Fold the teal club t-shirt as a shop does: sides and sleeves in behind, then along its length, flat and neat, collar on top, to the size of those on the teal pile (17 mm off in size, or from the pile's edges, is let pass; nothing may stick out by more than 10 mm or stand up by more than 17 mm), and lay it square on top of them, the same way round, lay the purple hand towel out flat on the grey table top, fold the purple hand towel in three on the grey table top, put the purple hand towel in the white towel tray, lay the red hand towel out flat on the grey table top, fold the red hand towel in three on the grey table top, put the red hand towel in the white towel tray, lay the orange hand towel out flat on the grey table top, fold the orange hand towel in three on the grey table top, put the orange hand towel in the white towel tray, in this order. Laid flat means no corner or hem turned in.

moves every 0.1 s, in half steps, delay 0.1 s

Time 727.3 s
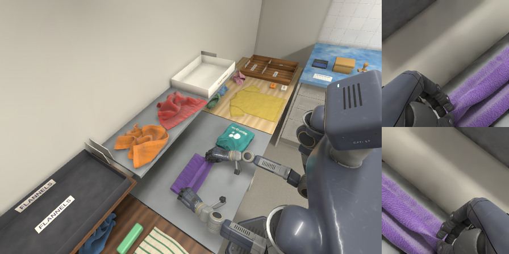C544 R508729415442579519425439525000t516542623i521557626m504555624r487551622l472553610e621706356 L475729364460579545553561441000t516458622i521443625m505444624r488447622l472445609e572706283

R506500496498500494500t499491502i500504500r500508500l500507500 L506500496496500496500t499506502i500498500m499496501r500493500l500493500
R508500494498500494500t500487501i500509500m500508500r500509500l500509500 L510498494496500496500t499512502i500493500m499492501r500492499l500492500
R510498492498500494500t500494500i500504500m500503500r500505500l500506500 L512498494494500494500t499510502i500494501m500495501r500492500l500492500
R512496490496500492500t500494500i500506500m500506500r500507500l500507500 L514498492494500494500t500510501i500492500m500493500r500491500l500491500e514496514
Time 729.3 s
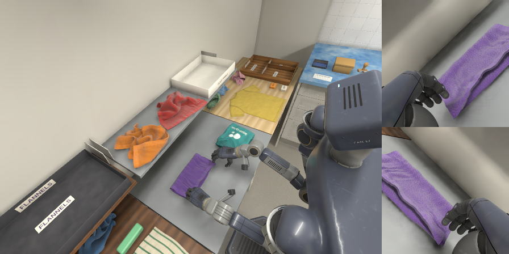C544 R524722405476597508408475531059t515510624i521584625m504584625r487585622l472586609e618705350 L490721354483597520564526428059t515490624i521416625m504416625r487415622l472413609e578704288

R500498500 L502500500
hold
R498500498i500499500m500499500r500499500 L500500504i500501500m500501500r500501500l500501500
R480508500 L494508522498500498500
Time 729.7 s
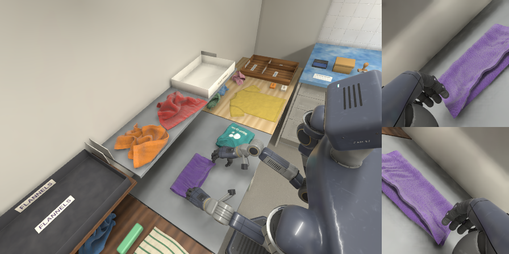C544 R524722405476597508408475531059t515510624i521584625m504584625r487585622l472586609e618705351 L490722354483597520564526428060t515490624i521416625m504416625r487415622l473413609e577705288

R460518504500500498500t500502500i499500500m501500500r500498500l500499500 L486518540496500498500t500498500m501500500r500502500l500501500
R454522506498500494500t501507500i500498500m500499500 L484522544496500496500t501494500i500502500m500501500l500501500
R458520506t500502500m500498500r500498500l500498500 L484520540t500498500i500502500m500502500r500502500l500502500
R468518504498500496500t500505500i500497500 L486518532498500498500t500495500i500503500l500501500
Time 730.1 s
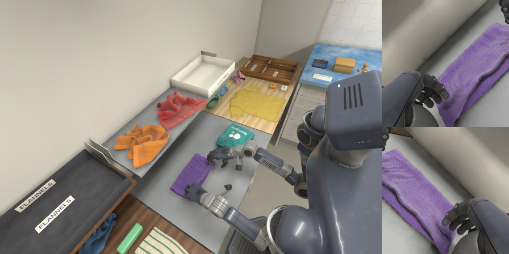C544 R514726406479597507408478531054t515514624i521582625m504583625r487583622l472585609e615709363 L487726363485597517565522427054t515487624i521418625m504417625r488417622l473416609e564709286

R476518504t500499500i500499500m500498500 L490516522496500498500t500501500i500501500m500502500l500501500
R484518506500500498500l500499500 L492518514
R490520504i500499500m500499500r500499500 L492520508t500501500m500501500r500501500
R492520506 L492520506
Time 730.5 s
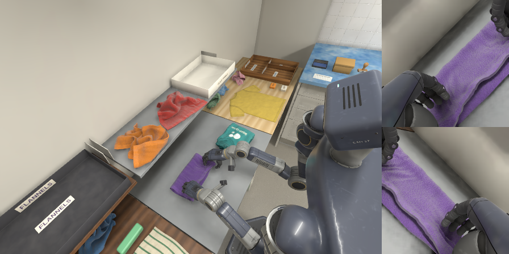C544 R510731407481598506407480531053t515513624i521581625m504581625r487582622l472583609e613710370 L484731367486598515565520427053t515487624i521419625m504419625r488418622l473417609e556710284

R494518506t500501500 L492518504t500499500i500501500
R496514504t500500501m500499500 L496512502t500499500
R496508502t500502500i500498500m500497500r500498500l500498500 L498508502r500503500l500503500
R498508500500500502500t500505500i500497500m500499500r500494500l500494500 L498506502502500502500t500494500i500503500m500502500r500506500l500506500
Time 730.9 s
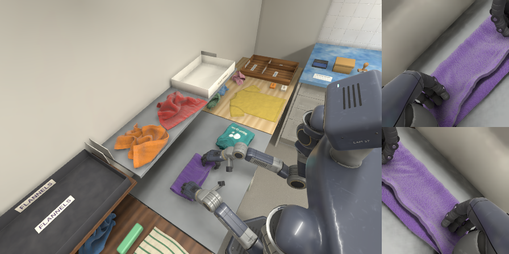C544 R509733408481598507407480531052t515513625i521580625m504580625r487581622l472583609e613710371 L483733368486598515565521427052t515487624i521420625m504419625r488419622l473417609e554710283

R498508500502500504500t500511499i500495500m500498500 L498506502504500502500t501489499i500505499m500503499
R498508502502500504500t501517498i500492499m500496499r500495500l500496500 L496508500504500502500t501483498i500508499m500505499
R498506502502500506500t501515498i500493499m500495499r500496500l500497500 L498506500504500504500i500507499m500505499r500503500l500503500
R500504500502500506500t501514497i500491498m500494499r500495500l500495500 L500502500504500504500t501486497i500509499m500506499r500504500l500504500
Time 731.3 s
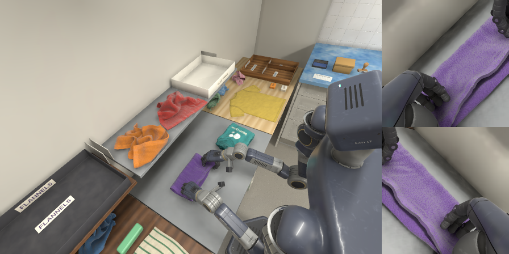C544 R508734408479597507408477531035t516526623i521574625m504577625r487575622l472577609e613710369 L483734368485597517565523427035t516474623i521426625m504423624r488425622l473423609e557710284

R502500498502500506500t501511498i500491499m500494500r500495500l500494500 L502500498504500504500t501490498i500508499m500506500r500505500l500505500
Rt500507499m500495500r500495500l500495500 L502500498t500492498i500507499m500506500r500505500l500505500
R502500500502500504500m500495500r500495500l500495500 L500500498504500504500t500495499i499506499m500506500r500505500l500505500
R502500502502500506500t499500501m500496500r500495500l500495500 L500500500504500504500t499498500r500505500l500505500
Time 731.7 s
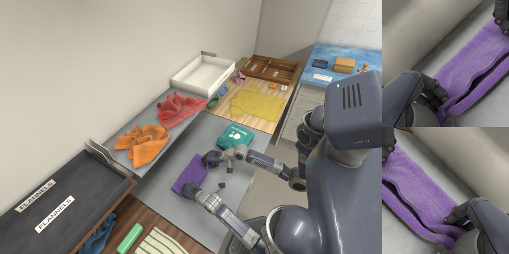C544 R508734408474596508409473530015t516537621i521566624m504569624r487568622l472570609e614709366 L482734369482596520564527428016t517463621i521434624m504430624r488431622l472429609e560709285

R502500502502500508500t499498501r500495500l500496500 L500500500506500506500i500504500m500504500r500504500l500504500
R502500500504500508500t499497501i500498500l501497500 L500500498506500506500r500504500l500503500
R500500500504500508500t499499500i500498500m500498500r500497500l501497500 L500500498506500506500t500496500i500504500m500504500l500502500
R500500500502500508500t500501500i500497500m500498500 L500500500506500506500t500494499i500505499m500504499r500503500l500503500
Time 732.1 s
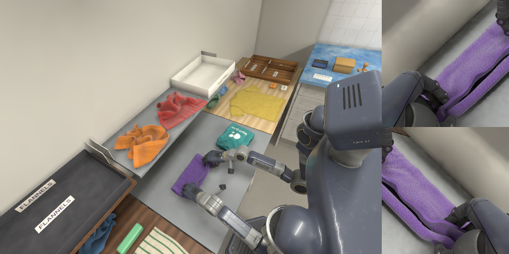C544 R508734409469595510410468530016t516535622i521565624m504567624r487564622l472566609e615709362 L482734369479595524563532429014t517463621i521436624m504433625r488435622l472433609e565708286

R500502500502500508500t500504499i500497500m500498500 L500502500508500506500t500493498i500506499m500504499r500503500
R502502500504500508500t501510497i500494498m500496499r500498500l500499500 L500502498508500506500t500493498i500507499m500504499r500503500l500503500e522494508
R502500500502500508500t501510497i499493498m500496499l500499500 L500502498506500506500t499495499i500506499r500503500
R502500500502500506500t500507498r500498500l500498500 Lt499496499i500505499l500502500
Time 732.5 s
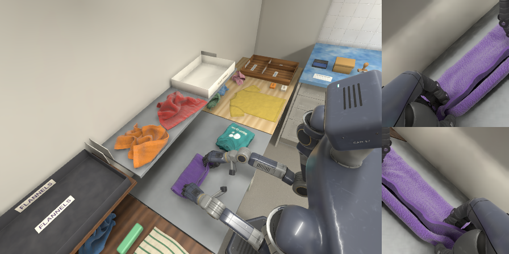C544 R507734409463592512413461529009t517539622i521562624m504564624r487562622l473563609e616708359 L482734369474592530561540431009t517461622i521438625m504436624r488438622l472437609e570707287

Rt500504499i500495499m500498500 Lt499498500i500504499m500503500r500503500l500502500
Rt499502499i500496499r500498500 Lt499500500i500502499m500502500
Rt500504499l500499500 Lt499499500i499503499
Rt500509497i500493498m500497499 Lt499493498i499506499m500504499r500502499l500501500
Rt500510497 Lt500489496i499508498m500505498
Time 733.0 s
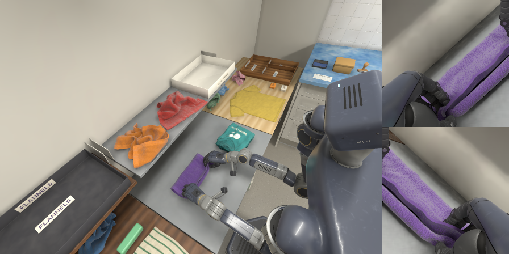C544 R507734409462592513413460529009t517538622i521562624m504563624r487560622l473562609e616708358 L482734369473592530561540431010t517462622i521438625m504437625r487440622l472439609e570707287

Rm500497499l500499500 L500500498t500489496
Ri499492498r500498499 Lt500489496i500508497l500501500
Rt500509496m500497499 Lm500505499r500501500
Rt500510496
Rm500497499l500499500
Lt500489496r500502500
Li500508498
Ri500492498
Ll500501500
